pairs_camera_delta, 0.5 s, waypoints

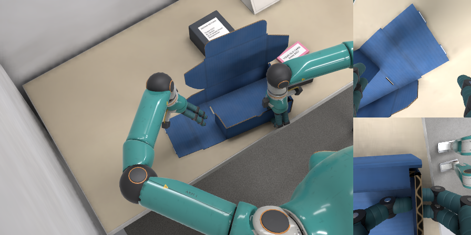R 316 2 1688, 10 52 85, 38 77 -51, 0, tips 0 -7 127, 12 8 129, -12 9 129. L 12 -6 1616, 24 34 91, -94 -16 31, 126, tips 0 75 146, 12 -74 146, -12 -73 147. Base. Camera 2315, -9 -47 -88

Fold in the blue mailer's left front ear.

R: position x=+2 y=+5 z=+7 rotation rx=-0.3 ry=+0.4 rz=-0.1 thumb thumb_x=+0 thumb_y=+13 thumb_z=-9 index index_x=+0 index_y=-13 index_z=-6 middle middle_x=+0 middle_y=-12 middle_z=-7 | L: position x=+17 y=-25 z=+15 rotation rx=+13.7 ry=+25.2 rz=-7.8 thumb thumb_x=+0 thumb_y=+0 thumb_z=+0 index index_x=+0 index_y=+0 index_z=+0 middle middle_x=+0 middle_y=+0 middle_z=+0 | base forward=+0 left=+0 turn_left=+0.0
